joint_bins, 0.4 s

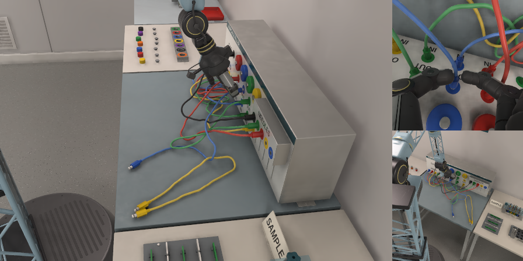R joints 11 69 -9 107 8 -24 -94, 702 -256 946, 41 -29 -86, 30 94 -17, 11, tips 0 -18 158, 30 125 157, 0 16 160, -30 125 157. Torso joints 859. Camera 34 -1026 1566, 44 65 -62, 84 -54 3

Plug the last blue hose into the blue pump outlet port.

128 127 128 128 128 129 128 7 128 125 128 128 128 128 128 124 128 128 128 128 128
